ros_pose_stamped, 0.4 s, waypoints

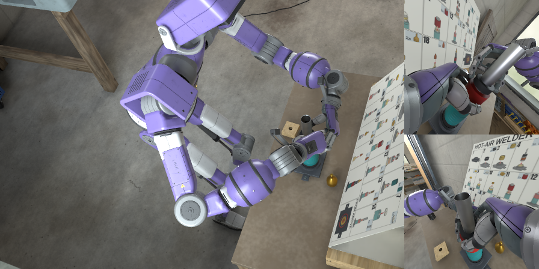R 436 -57 184, -34 54 -77, 84 54 1, 39, tips 15 9 125, 15 84 126, 7 43 74, -10 40 66. L 436 -49 137, -59 -73 -34, -78 63 -1, 54, tips 15 -13 124, 24 -81 125, 6 -81 126, -10 -43 55. Base. Camera 709 -817 1527, -38 42 -82, 91 35 -23
right_pose: {position: {x: 0.4356, y: -0.0571, z: 0.1844}, orientation: {x: -0.450, y: -0.826, z: -0.165, w: 0.295}}
right_gripper: {position: 0.0393}
right_thumb: {thumb_x: 0.0154, thumb_y: 0.0093, thumb_z: 0.1246}
right_index: {index_x: 0.0152, index_y: 0.0841, index_z: 0.1258}
right_middle: {middle_x: 0.0065, middle_y: 0.0433, middle_z: 0.0736}
right_ring: {ring_x: -0.0097, ring_y: 0.0405, ring_z: 0.0655}
left_pose: {position: {x: 0.4360, y: -0.0491, z: 0.1371}, orientation: {x: 0.352, y: -0.740, z: 0.250, w: 0.516}}
left_gripper: {position: 0.0537}
left_thumb: {thumb_x: 0.0152, thumb_y: -0.0127, thumb_z: 0.1245}
left_index: {index_x: 0.0237, index_y: -0.0815, index_z: 0.1249}
left_middle: {middle_x: 0.0058, middle_y: -0.0814, middle_z: 0.1259}
left_ring: {ring_x: -0.0105, ring_y: -0.0433, ring_z: 0.0552}
base: {forward: 0.0000, left: 0.0000, turn_left: 0.000}

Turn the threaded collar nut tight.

right_pose: {position: {x: 0.4369, y: -0.0535, z: 0.1861}, orientation: {x: -0.083, y: -0.937, z: -0.038, w: 0.337}}
right_gripper: {position: 0.0390}
right_thumb: {thumb_x: 0.0154, thumb_y: 0.0094, thumb_z: 0.1246}
right_index: {index_x: 0.0153, index_y: 0.0840, index_z: 0.1258}
right_middle: {middle_x: 0.0065, middle_y: 0.0434, middle_z: 0.0736}
right_ring: {ring_x: -0.0097, ring_y: 0.0406, ring_z: 0.0656}
left_pose: {position: {x: 0.4362, y: -0.0488, z: 0.1370}, orientation: {x: 0.352, y: -0.740, z: 0.250, w: 0.517}}
left_gripper: {position: 0.0387}
left_thumb: {thumb_x: 0.0166, thumb_y: -0.0367, thumb_z: 0.1205}
left_index: {index_x: 0.0226, index_y: -0.0701, index_z: 0.1242}
left_middle: {middle_x: 0.0054, middle_y: -0.0704, middle_z: 0.1239}
left_ring: {ring_x: -0.0105, ring_y: -0.0434, ring_z: 0.0552}
base: {forward: -0.0001, left: 0.0002, turn_left: 0.000}
